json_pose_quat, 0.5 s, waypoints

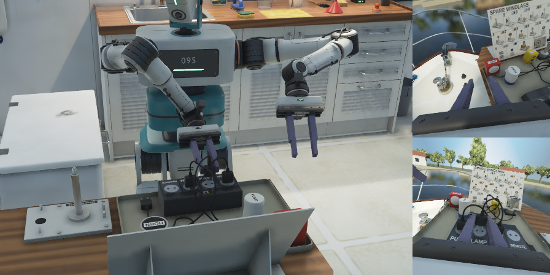R 474 24 115, 96 9 -27, 10 -100 0, 33. L 548 281 189, 76 -6 -64, -8 -100 0, 46. Base. Camera 1799 -179 860, -89 13 -43, 14 99 1
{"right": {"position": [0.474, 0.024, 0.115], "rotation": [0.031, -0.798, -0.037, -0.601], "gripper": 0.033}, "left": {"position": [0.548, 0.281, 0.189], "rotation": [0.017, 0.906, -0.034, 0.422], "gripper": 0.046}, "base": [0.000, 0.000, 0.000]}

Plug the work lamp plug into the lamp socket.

{"right": {"position": [0.475, 0.023, 0.111], "rotation": [0.031, -0.794, -0.043, -0.605], "gripper": 0.001}, "left": {"position": [0.548, 0.282, 0.190]}}
